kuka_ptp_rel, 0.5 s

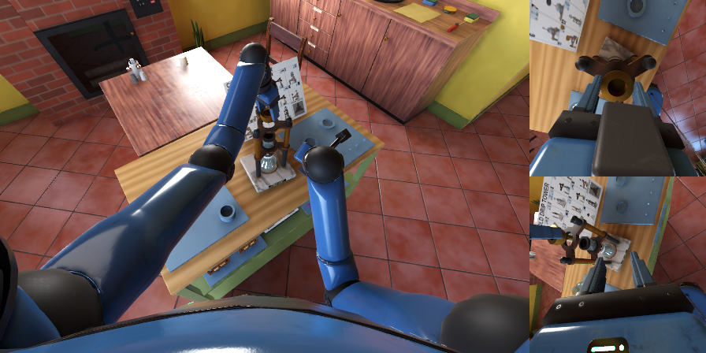R joints -21 9 132 -15 -102 -134, 527 -106 372, 66 -2 -75, -43 -83 -35, 45. L joints -14 56 54 7 -97 -26, 737 22 358, 19 -17 -97, -67 -75 0, 57. Torso joints 784. Base. Head 3 57. Camera 101 3 917, 54 3 -84, 5 -100 0

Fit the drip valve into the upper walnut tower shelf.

L: PTP_REL {A1 -0.02, A2 -0.59, A3 -0.90, A4 -0.03, A5 1.48, A6 -0.16}
L: GRIP(47.6)
